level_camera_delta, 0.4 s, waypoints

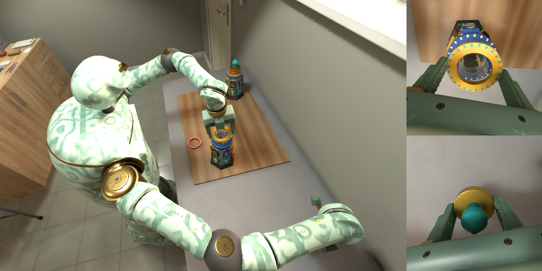R 275 723 108, 0 100 -1, 98 1 19, 58. L 11 577 468, 9 100 1, 99 -9 10, 81. Base. Camera 787, -8 78 62, 99 11 0

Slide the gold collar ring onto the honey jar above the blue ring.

R500500500500500500490 L500522500499500509490 B500500500
